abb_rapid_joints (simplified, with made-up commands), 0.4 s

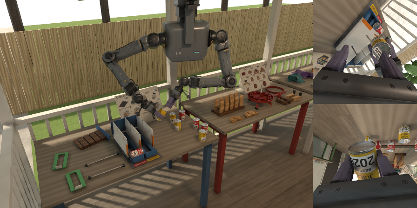R joints 23 75 -65 110 -35 15 2, 316 -247 1062, 5 71 -70, -94 -20 -28, 53. L joints 18 16 -80 115 -9 -63 -25, 249 -172 1102, 31 -59 -74, 76 -32 57, 74. Torso joints 690. Base. Camera 1746 -396 1872, -89 8 -44, 11 99 -4
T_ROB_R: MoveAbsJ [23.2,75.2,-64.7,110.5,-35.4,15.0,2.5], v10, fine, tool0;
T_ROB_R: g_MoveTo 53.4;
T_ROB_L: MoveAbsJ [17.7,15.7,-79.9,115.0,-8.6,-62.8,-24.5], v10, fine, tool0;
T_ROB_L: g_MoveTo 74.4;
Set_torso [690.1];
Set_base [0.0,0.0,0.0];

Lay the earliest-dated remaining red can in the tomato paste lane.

T_ROB_R: MoveAbsJ [32.7,70.6,-64.1,107.7,-53.0,-1.9,3.7], v200, fine, tool0;
T_ROB_R: g_MoveTo 42.4;
T_ROB_L: MoveAbsJ [16.8,19.4,-93.2,117.3,-0.5,-72.6,-23.3], v400, fine, tool0;
Set_base [0.0,-0.1,0.0];
